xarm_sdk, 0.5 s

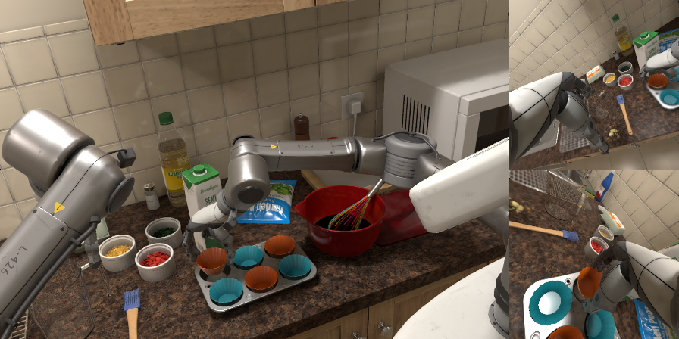R 654 114 75, 0 0 -100, 81 59 0, 68, tips 12 8 134, 26 92 135, 7 94 135, -11 44 67. L 543 342 311, 0 0 -100, -100 0 0, 104, tips 9 10 133, 25 -112 135, 7 -113 135, -11 -113 131. Base. Camera -110 371 735, 78 -39 -49, -50 -86 -10
right.set_servo_cartesian([654.0, 114.0, 75.0, -179.9, -0.1, 126.4])
right.set_gripper_position(558)
right.move_thumb(11.7, 8.4, 133.6)
right.move_index(26.1, 91.8, 135.2)
right.move_middle(6.7, 93.7, 135.4)
right.move_ring(-10.9, 44.4, 67.5)
left.set_servo_cartesian([543.1, 341.8, 310.8, 179.9, -0.1, -90.0])
left.set_gripper_position(850)
left.move_thumb(8.8, 9.9, 133.1)
left.move_index(24.9, -112.5, 134.8)
left.move_middle(6.5, -112.6, 135.3)
left.move_ring(-11.4, -113.2, 131.3)
base.move(0.0, 0.0, 0.0)

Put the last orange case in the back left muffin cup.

right.set_servo_cartesian([661.2, 110.1, 44.0, -180.0, -0.1, 126.4])
right.set_gripper_position(440)
right.move_thumb(11.7, 12.2, 133.6)
right.move_index(25.9, 91.0, 135.2)
right.move_middle(6.8, 91.6, 134.5)
left.set_servo_cartesian([543.8, 341.3, 310.7, 179.9, 0.0, -90.0])
base.move(0.0, 0.1, 0.0)
